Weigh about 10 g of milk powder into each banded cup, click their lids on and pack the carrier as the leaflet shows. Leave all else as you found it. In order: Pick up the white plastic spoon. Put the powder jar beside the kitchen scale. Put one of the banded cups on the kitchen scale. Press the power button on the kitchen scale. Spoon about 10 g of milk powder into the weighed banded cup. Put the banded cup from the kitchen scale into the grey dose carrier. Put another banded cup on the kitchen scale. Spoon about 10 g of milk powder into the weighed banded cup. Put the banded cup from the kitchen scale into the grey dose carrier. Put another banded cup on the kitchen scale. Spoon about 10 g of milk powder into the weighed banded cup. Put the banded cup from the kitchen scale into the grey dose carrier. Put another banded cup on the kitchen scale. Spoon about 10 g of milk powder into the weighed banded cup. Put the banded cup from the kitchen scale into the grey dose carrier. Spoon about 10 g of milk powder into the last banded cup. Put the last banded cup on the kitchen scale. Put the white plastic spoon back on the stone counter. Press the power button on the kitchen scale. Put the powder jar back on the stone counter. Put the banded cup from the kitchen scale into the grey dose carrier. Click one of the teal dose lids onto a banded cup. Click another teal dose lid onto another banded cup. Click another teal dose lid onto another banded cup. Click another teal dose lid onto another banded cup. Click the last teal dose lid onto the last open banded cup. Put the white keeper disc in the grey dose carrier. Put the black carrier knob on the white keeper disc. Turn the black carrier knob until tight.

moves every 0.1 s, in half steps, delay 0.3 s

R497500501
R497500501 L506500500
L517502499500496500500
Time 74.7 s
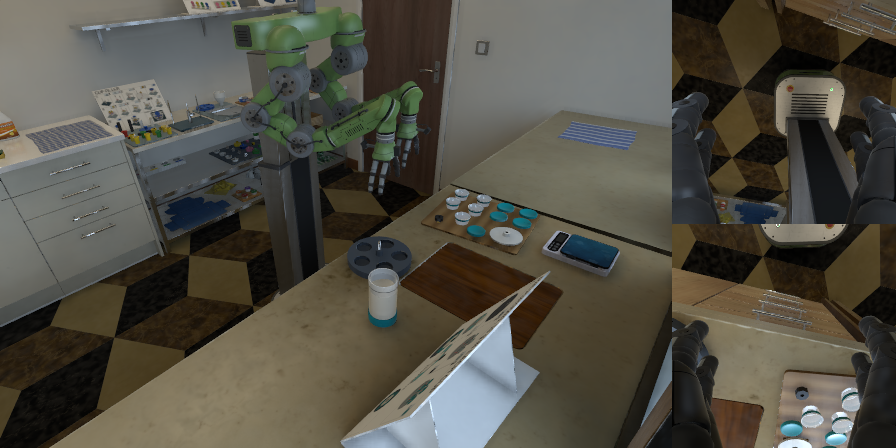C532 R535653563500600500550500586126t518426647i518574647m482574647r482426647e465618578 L564658625500600500450500413126t518574647i518426647m482426647r482574647e505621668

L539506496500492500500
L566510492500490500500
L580512493501488498500
L583512492501486498500
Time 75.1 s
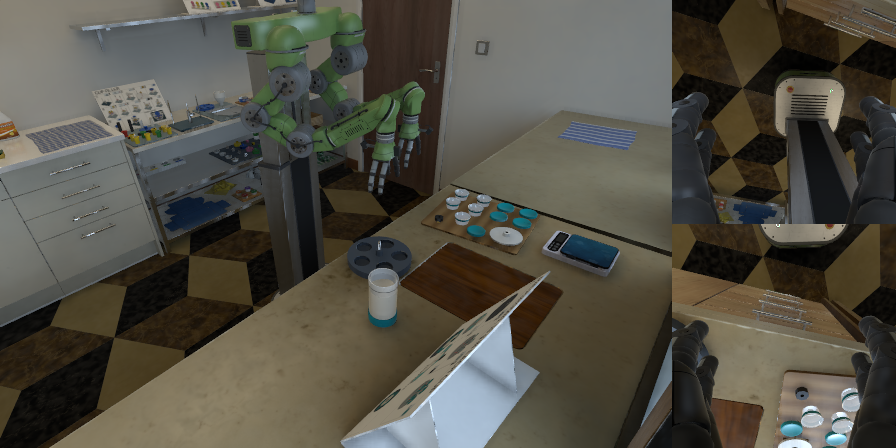C532 R535653563500600500550500586126t518426647i518574647m482574647r482426647e465618578 L568659625499600500452500412126t518574647i518426647m482426647r482574647e508621665

L568510493499490497500
L547506497499494497500
R497498501 L523502499499496497500e517496493
hold
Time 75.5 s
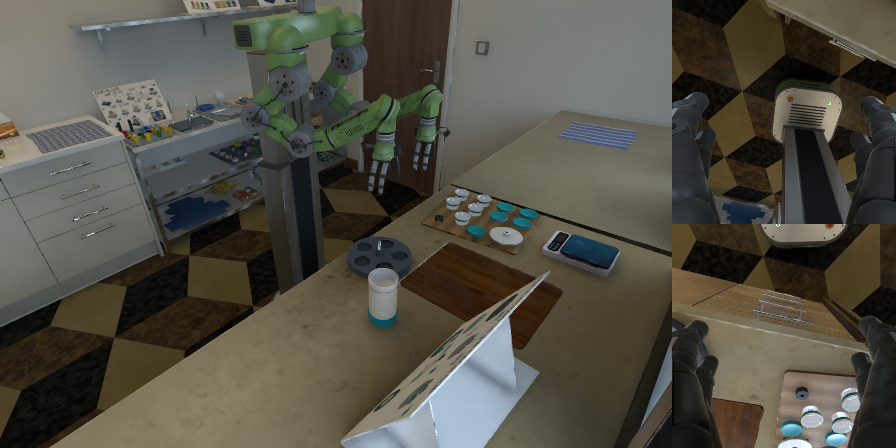C532 R535653562500600500550500586126t518426647i518574647m482574647r482426647e464618578 L587662623499600500461500408126t518574647i518426647m482426647r482574647e521622658

hold
hold
hold
hold
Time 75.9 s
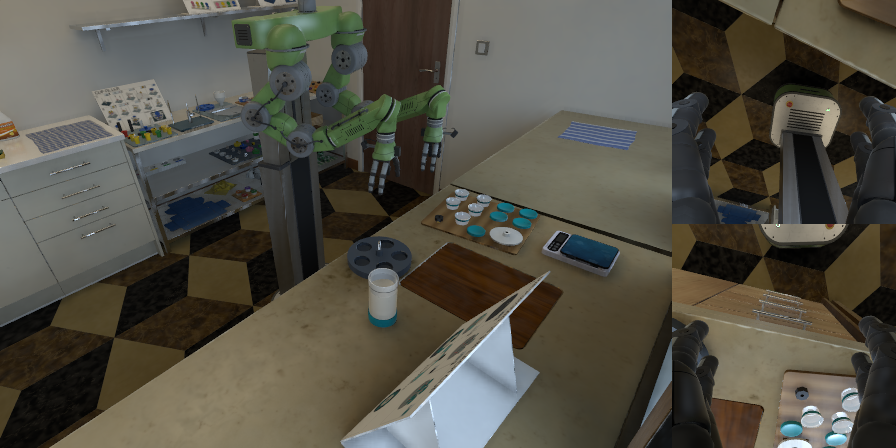C532 R535653563500600500550500586126t518426647i518574647m482574647r482426647e464618578 L589662623500600500462500408126t518574647i518426647m482426647r482574647e523622657

hold
B502496499
B504488496
B507480493
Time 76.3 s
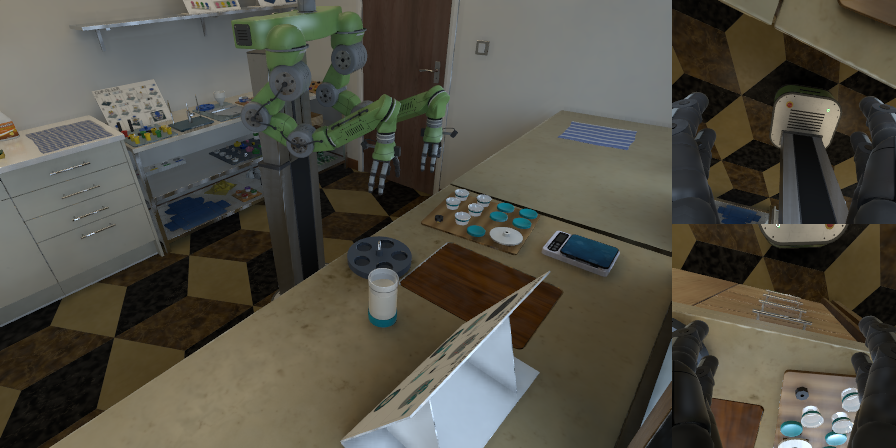C532 R535653562500600500551500586126t518426647i518574647m482574647r482426647e465618578 L589662623500600500462500408126t518574647i518426647m482426647r482574647e523622657

B510473491
B512466489
B514459487
B517453485
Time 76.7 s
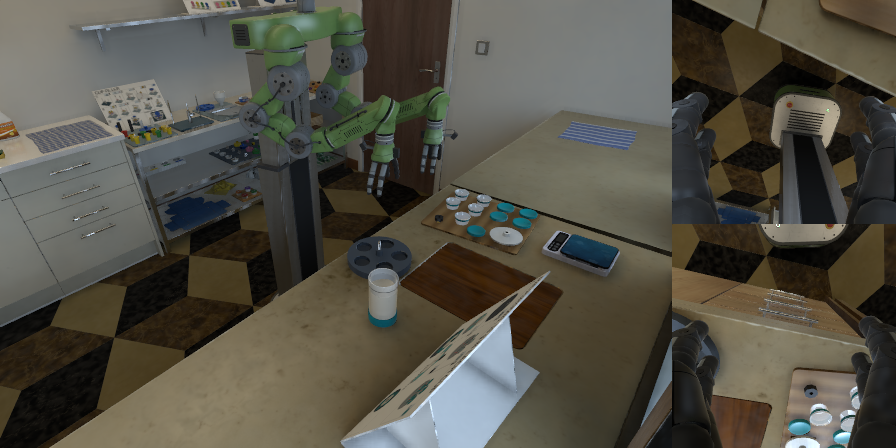C532 R532652554500600499552500585126t518426647i518574647m482574647r482426647e462618570 L587662613500600499460499408126t518574647i518426647m482426647r482574647e522622648

B518448483
B519443481
B521440480
B522437480
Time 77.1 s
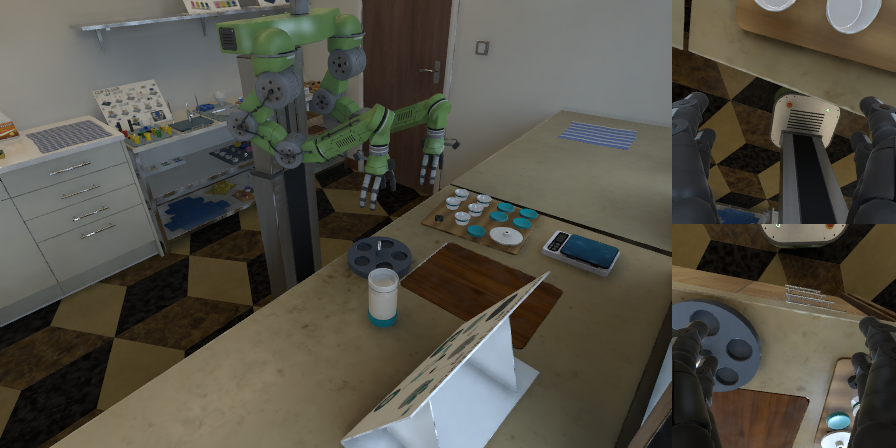C532 R525653530500600500556500583126t518426647i518574647m482574647r482426647e455618550 L582662587500600500456500410126t518574647i518426647m482426647r482574647e519622625

B523434479
B523433478
B523433478
B522434479
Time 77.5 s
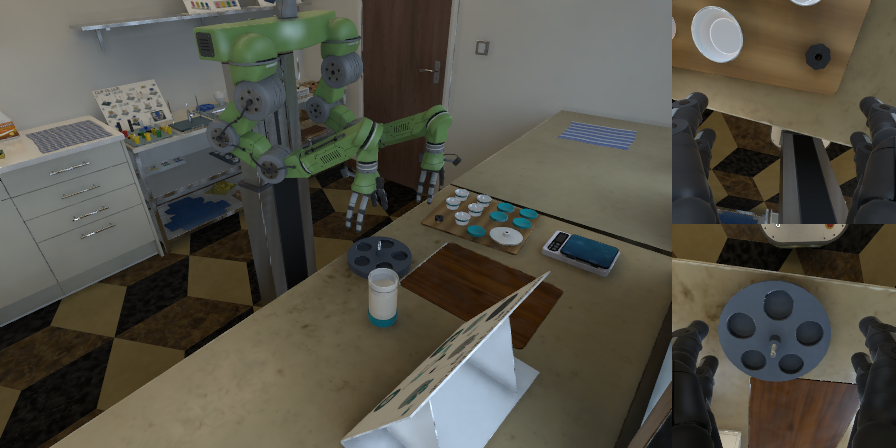C532 R512653498500600500561500579126t518426647i518574647m482574647r482426647e444618523 L573662551500600500451500413126t518574647i518426647m482426647r482574647e512622594

B522436479
B521439480
B520443481
B519447483
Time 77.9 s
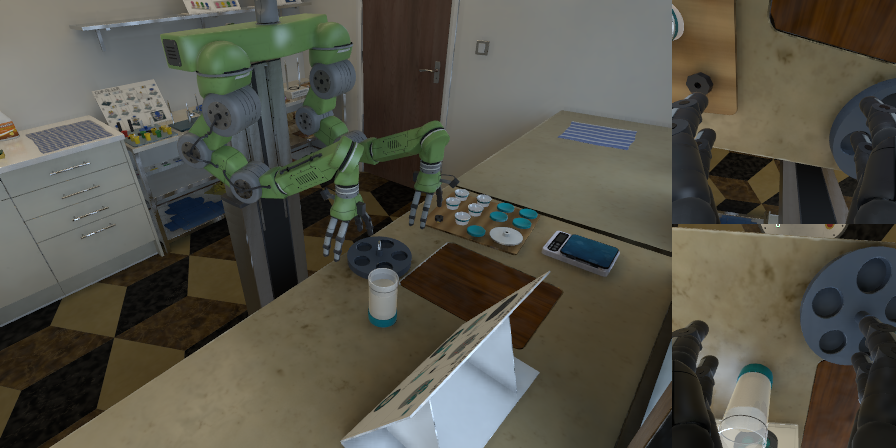C532 R497653465500600500566500575126t518426647i518574647m482574647r482426647e431618495 L561662514500600500445500416126t518574647i518426647m482426647r482574647e503622561

B517451484
B515457486
B513464488
B511471490
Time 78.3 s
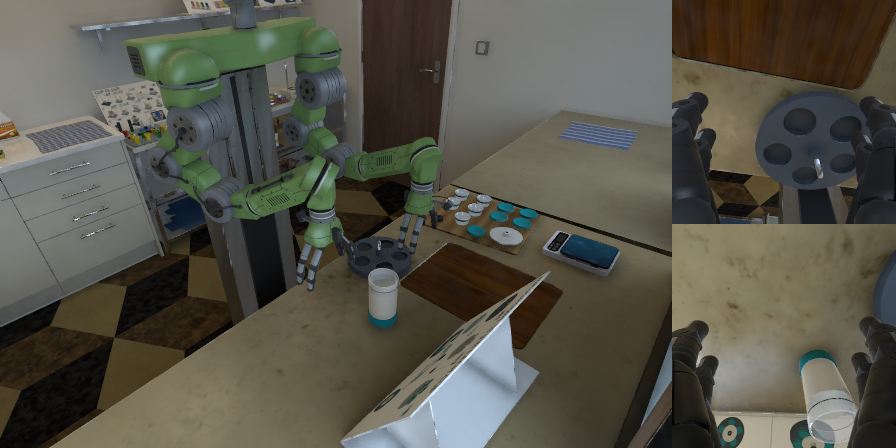C532 R483653440500600500570500572126t518426647i518574647m482574647r482426647e418618472 L549662485500600500441500419126t518574647i518426647m482426647r482574647e494622535

B508478493
B505486496
B502494498
hold
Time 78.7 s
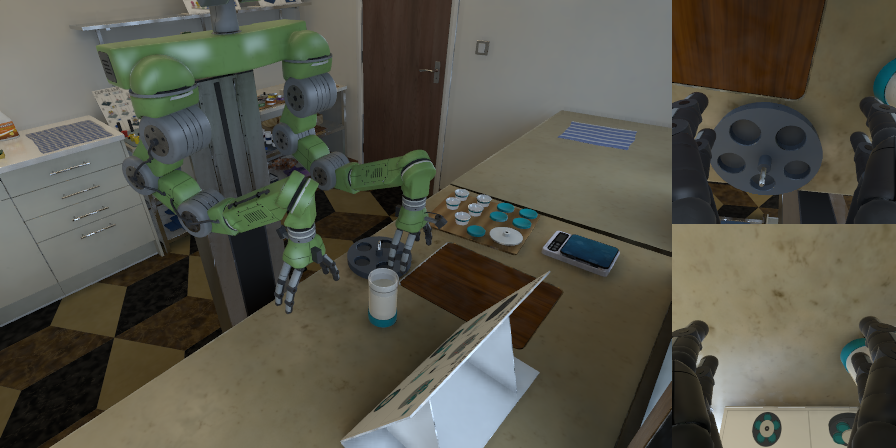C532 R473653424500600500572500569126t518426647i518574647m482574647r482426647e411618460 L541662468500600500438500421126t518574647i518426647m482426647r482574647e489622520

hold
hold
hold
hold
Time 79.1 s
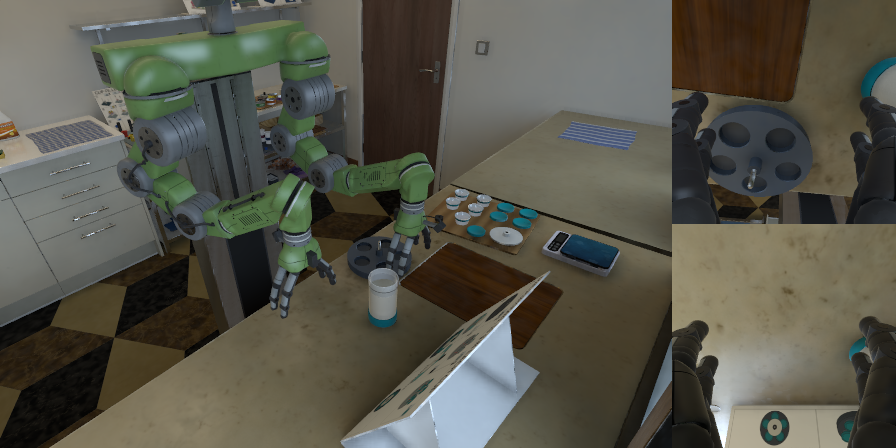C532 R473653424500600500572500569126t518426647i518574647m482574647r482426647e410618459 L541662467500600500438500422126t518574647i518426647m482426647r482574647e488622519

hold
hold
hold
hold
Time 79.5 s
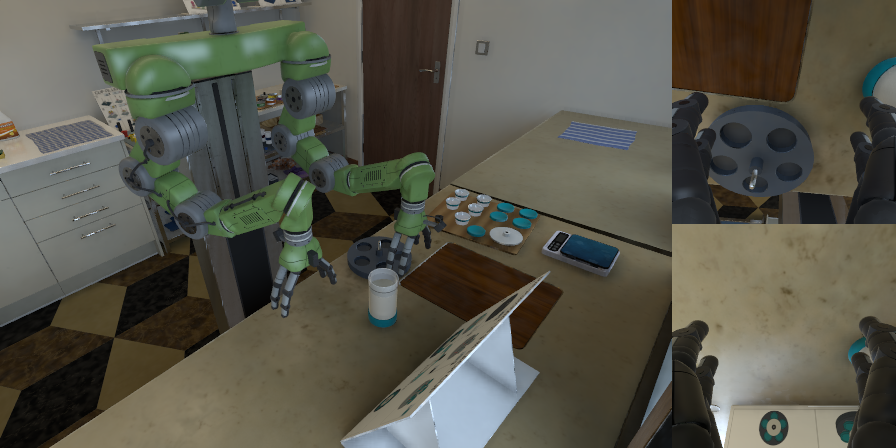C532 R473653424500600500572500569126t518426647i518574647m482574647r482426647e410618459 L541662467500600500438500422126t518574647i518426647m482426647r482574647e488622518

R513494494
R521490482
R503494459499498497500
R473502436497496495500
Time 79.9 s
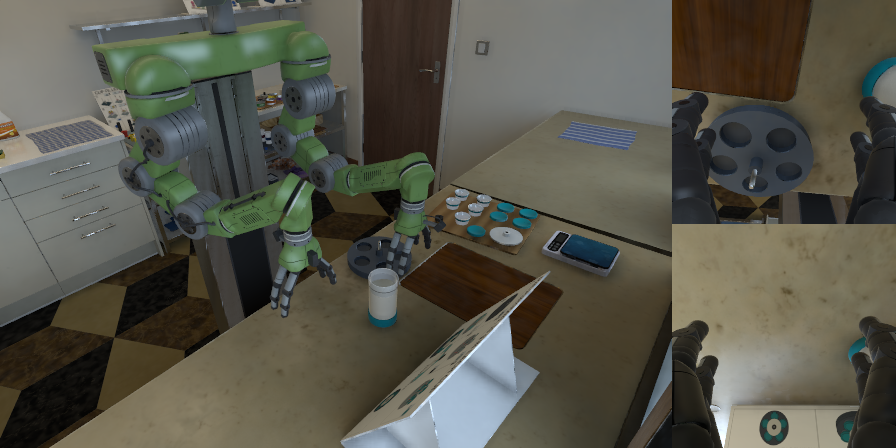C532 R474652424500600500572500569126t518426647i518574647m482574647r482426647e411618458 L541662467500600500438500422126t518574647i518426647m482426647r482574647e488622519

R448508422496494492500
R432512418494492492500
R426514418494492492500
R432514425494494494500
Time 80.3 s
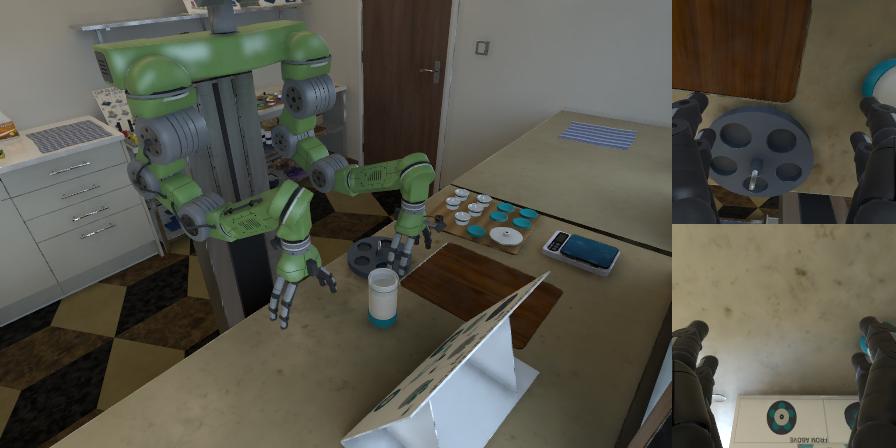C532 R471652411503600499570498571126t518426647i518574647m482574647r482426647e412619456 L542662467500600500438500422126t518574647i518426647m482426647r482574647e488622519

R461508453
R486502485
Re504528493
R481500487496498499500
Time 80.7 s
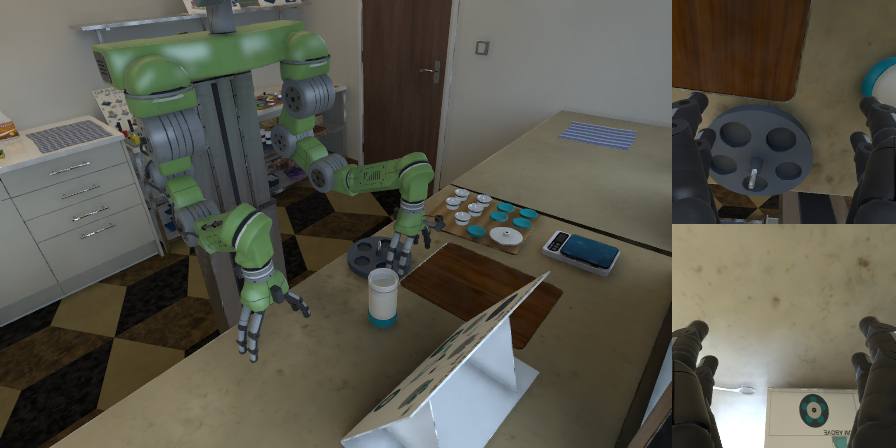C532 R458655396509600496567497574126t518426647i518574647m482574647r482426647e410622455 L541662467500600500438500422126t518574647i518426647m482426647r482574647e488622519

R448504455496496494500
R423504432496494492500e496516486
R496500501500500500500
L500500500
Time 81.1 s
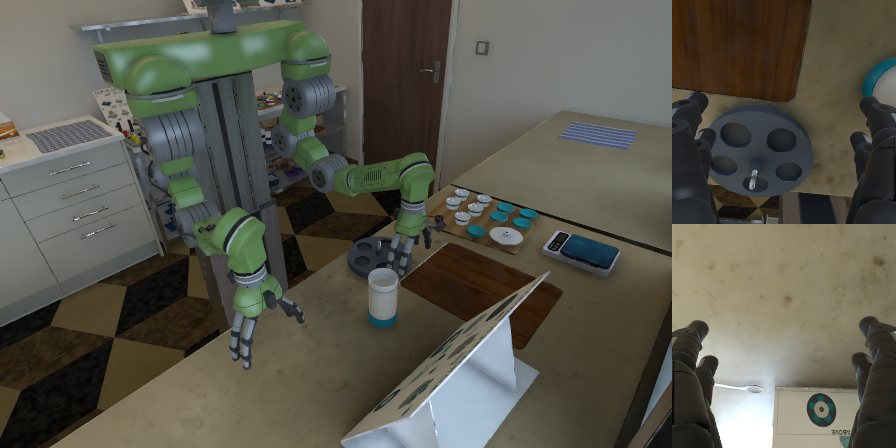C532 R456655394509599495565498576126t518426647i518574647m482574647r482426647e409623455 L541662467500600500438500422126t518574647i518426647m482426647r482574647e488622519

hold
hold
hold
R497498501500500500500
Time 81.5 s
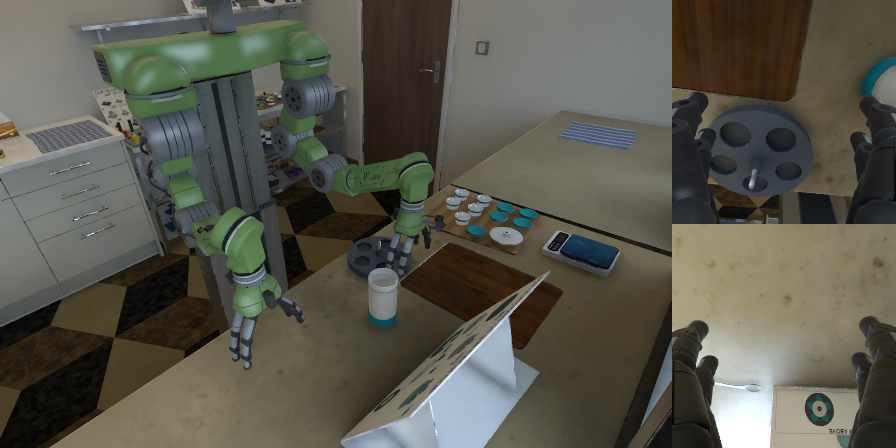C532 R456655394509599495565498576126t518426647i518574647m482574647r482426647e409623455 L541662467500600500438500422126t518574647i518426647m482426647r482574647e488622519

hold
R497500501
hold
hold
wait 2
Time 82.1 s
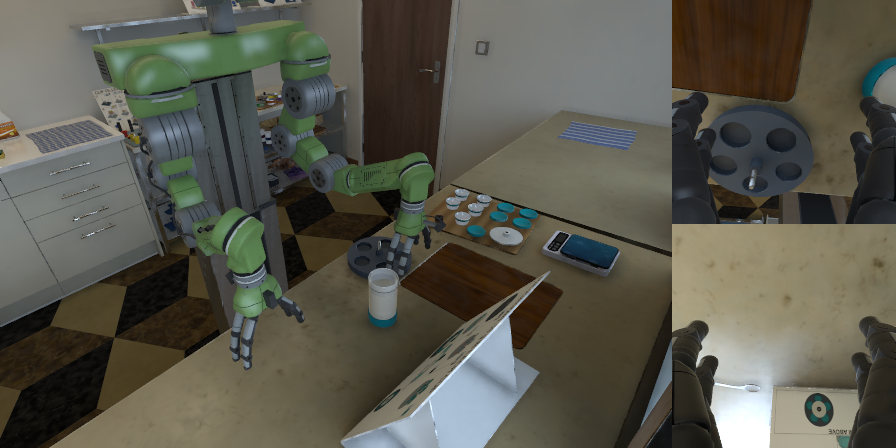C532 R456655394509599495565497576126t518426647i518574647m482574647r482426647e409623455 L541662467500600500438500422126t518574647i518426647m482426647r482574647e488622519

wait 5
R502504488500492500500t500504500i500496500m500496500r500504500
R506510468499478502500t500510500i500490500m500490500r500510500
R499498502500500500500t500512500i500488500m500488500r500512500
Rt500510500i500489500m500489500r500511500
Rt500507500i500489500m500489500r500511500
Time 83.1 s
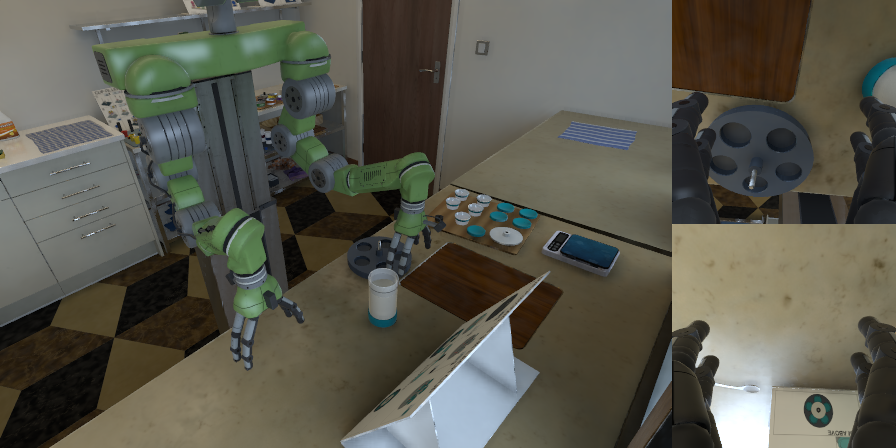C532 R456656394509599495564497576122t518431647i518569647m482569647r482431647e410623455 L541662467500600500438500422126t518574647i518426647m482426647r482574647e488622519

Rt500505500i500489500m500489500r500511500
Rt500505500i500489500m500489500r500511500
Rt500506499i500489499m500489499r500511499
Rt500507500i500489495m500489495r500511495
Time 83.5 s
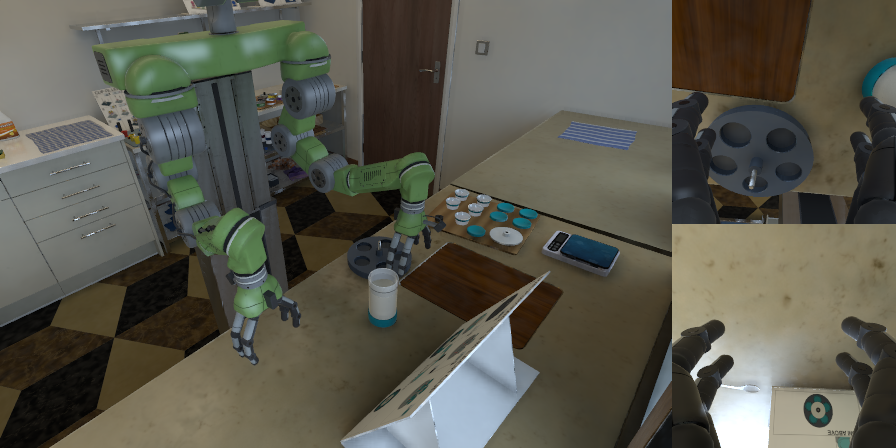C532 R457656394509599496564497576096t518442647i518555647m482555647r482445647e410622455 L541662467500600500438500422126t518574647i518426647m482426647r482574647e488622519

Rt500508500i500488490m500488490r500512490
Rt500509499i500487485m500487485r500513485
Rt500509495i500489488m500489488r500511488
Rt500509491i500490493m500490493r500510493
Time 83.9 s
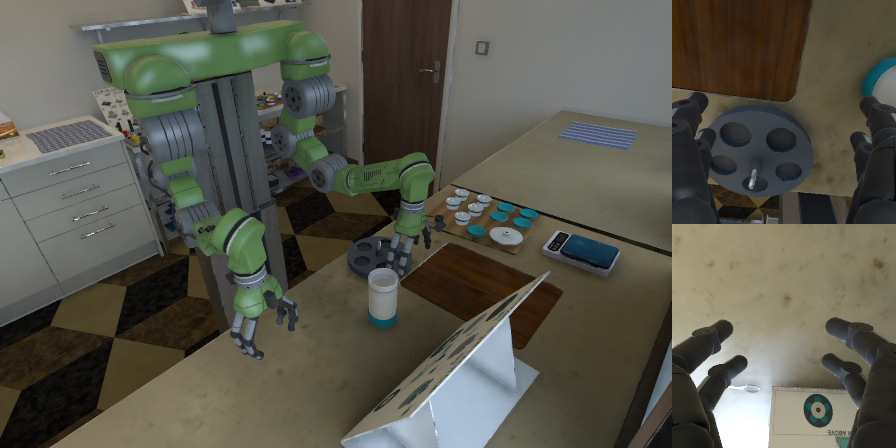C532 R457656394509599496564497576073t518450647i518540642m482540642r482460642e410622455 L541662467500600500438500422126t518574647i518426647m482426647r482574647e488622519

Rt500509488i500490498m500490498r500510498
Rt500511489i500489500m500489500r500511500
Rt500510493i500495500m500495500r500505500
Rt500508496i500495500m500495500r500505500
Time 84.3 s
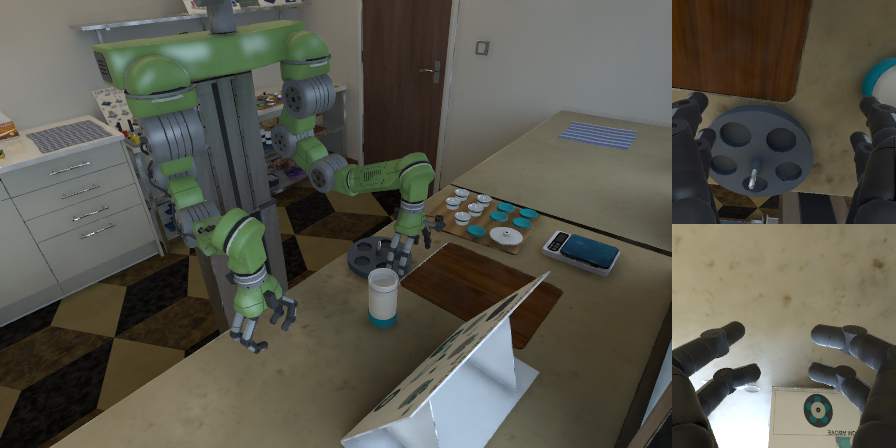C532 R457656394509599496564497576047t518463638i518526631m482526631r482474631e410622455 L541662467500600500438500422126t518574647i518426647m482426647r482574647e488622519

Rt500508499
Rt500506500
Rt500505500
Rt500505500
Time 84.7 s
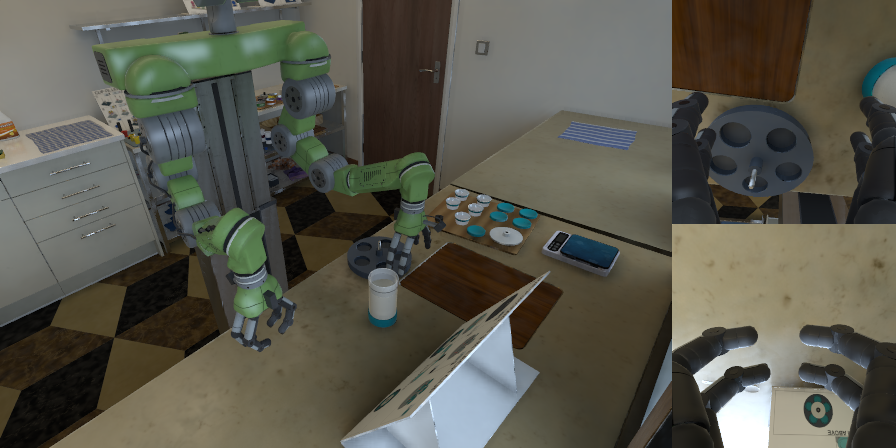C532 R457656394509599496564497576027t518476631i518518631m482518631r482482631e410622455 L541662467500600500438500422126t518574647i518426647m482426647r482574647e488622519

R502500501t500501499i500498499m500498499r500502499
R512500496t500503498i500493497m500493497r500507497
R522502491t500501500i500499500m500499500r500501500
R532502487t500502501i500502501m500502501r500498501
